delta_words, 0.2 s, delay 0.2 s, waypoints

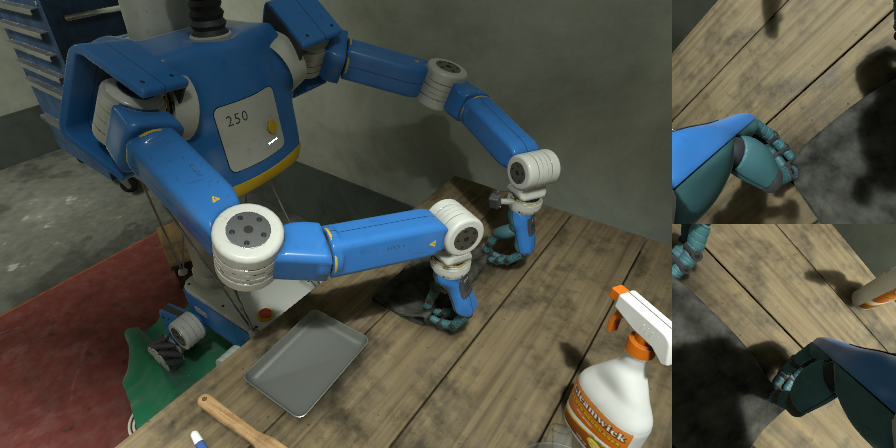R 148 649 605, -45 81 37, 63 58 -52, 7, tips 15 35 124, 22 56 125, 4 59 125. L 304 652 770, -49 77 41, -59 -64 49, 6, tips 15 -36 123, 22 -59 126, 4 -56 124. Base. Camera 685, -4 58 81, 100 6 0

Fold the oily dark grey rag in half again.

R right 6 up 12 near 4 open 34t501483501i499520500m500516501 L right 4 up 12 near 4 tipaway 0 open 35t500517501i500484500m500481500 B500500500
